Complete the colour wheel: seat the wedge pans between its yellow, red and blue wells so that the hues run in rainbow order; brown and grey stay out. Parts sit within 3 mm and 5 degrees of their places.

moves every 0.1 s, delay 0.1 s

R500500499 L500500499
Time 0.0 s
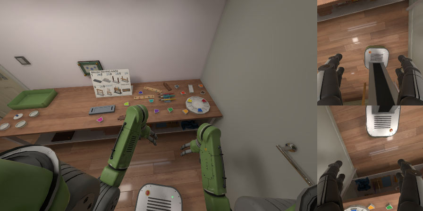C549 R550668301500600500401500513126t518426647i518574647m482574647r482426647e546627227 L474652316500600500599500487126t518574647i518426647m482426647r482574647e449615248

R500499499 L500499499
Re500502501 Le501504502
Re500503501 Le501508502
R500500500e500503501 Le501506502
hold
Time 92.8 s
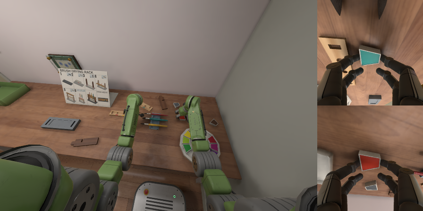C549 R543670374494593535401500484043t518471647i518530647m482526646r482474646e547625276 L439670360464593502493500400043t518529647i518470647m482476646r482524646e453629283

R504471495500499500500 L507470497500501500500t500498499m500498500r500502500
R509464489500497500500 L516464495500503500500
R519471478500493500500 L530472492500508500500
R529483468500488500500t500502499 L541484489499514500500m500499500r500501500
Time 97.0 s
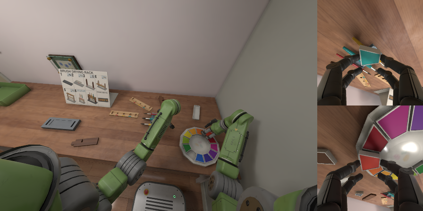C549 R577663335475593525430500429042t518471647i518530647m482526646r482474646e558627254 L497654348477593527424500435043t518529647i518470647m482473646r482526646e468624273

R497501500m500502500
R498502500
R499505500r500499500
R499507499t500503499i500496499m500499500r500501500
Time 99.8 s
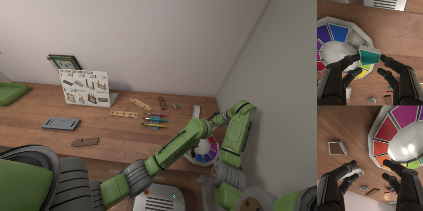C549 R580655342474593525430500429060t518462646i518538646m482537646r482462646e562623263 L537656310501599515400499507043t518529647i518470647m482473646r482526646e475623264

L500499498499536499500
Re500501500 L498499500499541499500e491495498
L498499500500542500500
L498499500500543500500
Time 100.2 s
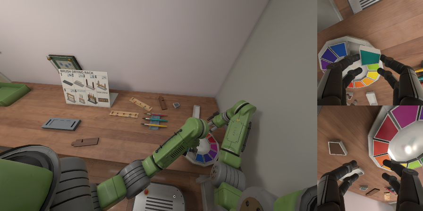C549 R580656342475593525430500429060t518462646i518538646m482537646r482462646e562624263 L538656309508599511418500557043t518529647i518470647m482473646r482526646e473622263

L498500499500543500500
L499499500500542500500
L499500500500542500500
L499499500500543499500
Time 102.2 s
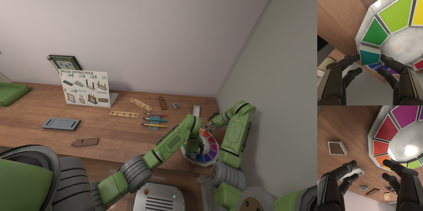C549 R580656342475593525430500429060t518462646i518538646m482537646r482462646e562624263 L551663298526593475570500571043t518529647i518470647m482473646r482526646e474619267

hold
hold
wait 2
L499503500
L499507500
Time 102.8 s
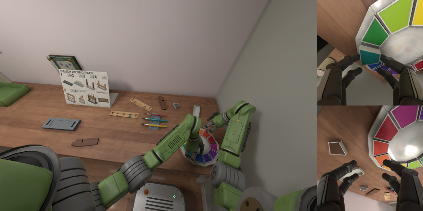C549 R580656342474593525430500429060t518462646i518538646m482537646r482462646e562624263 L551664298526593475570500571043t518529647i518470647m482473646r482526646e474619267

L499508500
L499507500
L499506499
L499504499
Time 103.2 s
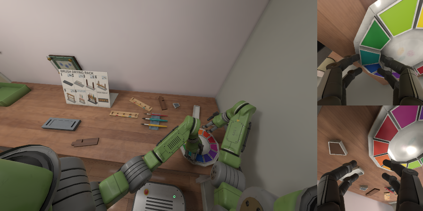C549 R580656342474593525430500429060t518462646i518538646m482537646r482462646e562624263 L551667298526593475570500571043t518529647i518470647m482473646r482526646e474621267

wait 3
Lt500499500i500501500
Lt500499500i500500501
Lt500501500i500499500m500499500r500501500
Lt500502500i500498500m500498500r500502500
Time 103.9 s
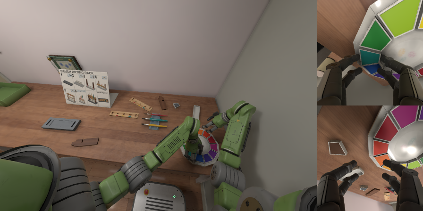C549 R580656342474593525430500429060t518462646i518538646m482537646r482462646e562624263 L551668298526593475570500571044t518529647i518470647m482473646r482526646e474621267

Lt500503500i500497500m500497500r500503500
Lt500503500i500496500m500496500r500504500
Lt500508500i500490500m500491500r500510500
Li500489499
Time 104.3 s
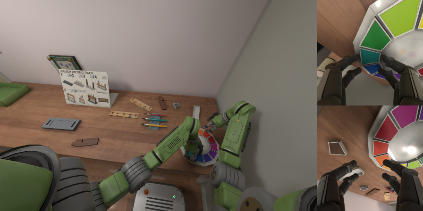C549 R580656342475593525430500429060t518462646i518538646m482537646r482462646e562624263 L551668298526593475570500571048t518532647i518468647m482470646r482529646e474621267

Lt500504499i500489499
Li500494500m500497500
R499495498 Li500502500
R497490495
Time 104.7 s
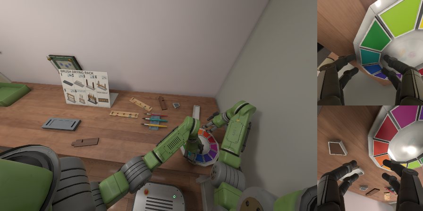C549 R580656342474593525430500429060t518462646i518538646m482537646r482462646e562624263 L551668298526593475570500571065t518538646i518457646m482463646r482537646e474621267

R494482490 L499495499i500505500
R490472483 L499487499
R488470479 L498476498
R487475477 L496464497
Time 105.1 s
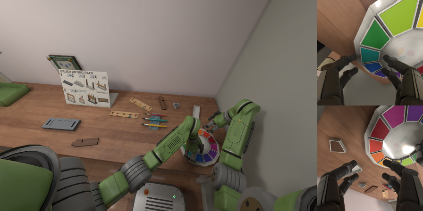C549 R578648338475593525430500429060t518462646i518538646m482537646r482462646e560621260 L551666298526593475570500571061t518538646i518461646m482463646r482538646e474620267

R488483479 L493458494
R491491485 L488456491
R494497492 L483462487
L478473483e487493490
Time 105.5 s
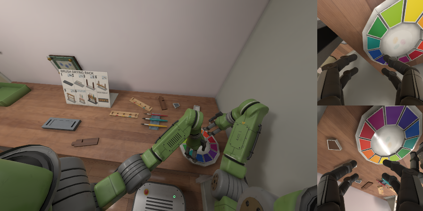C549 R574640330475593526429500429060t518462646i518538646m482537646r482462646e557618254 L548649296526593475570499571060t518538646i518462646m482463646r482538646e473614266

L479485483e488501489
R499499499 L484494487e491503492
L490498492
hold
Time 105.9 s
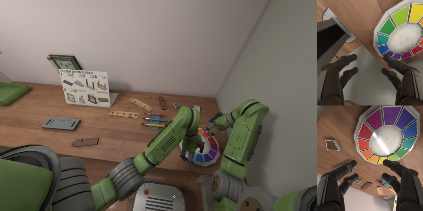C549 R573640330475593525430500429060t518462646i518538646m482537646r482462646e557617254 L540640290526593475570499571060t518538646i518462646m482463646r482538646e468613262

hold
hold
hold
hold
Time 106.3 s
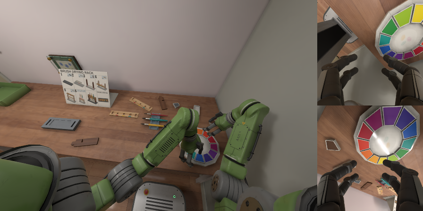C549 R573640329474593525430500429060t518462646i518538646m482537646r482462646e557617254 L539640289526593475570500571060t518538646i518462646m482463646r482538646e467613261

hold
hold
hold
hold
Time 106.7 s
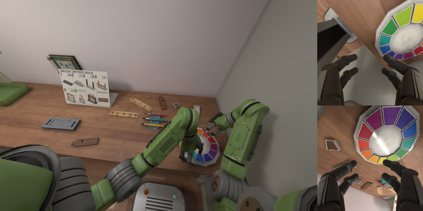C549 R573640329475593525430500429060t518462646i518538646m482537646r482462646e557617254 L539640289526593475570500571060t518538646i518462646m482463646r482538646e467613261

hold
hold
hold
hold
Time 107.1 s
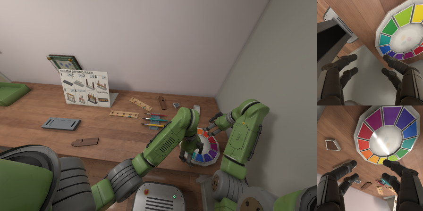C549 R573640329475593525430500429060t518462646i518538646m482537646r482462646e557617254 L539640289526593475570500571060t518538646i518462646m482463646r482538646e467613261

done
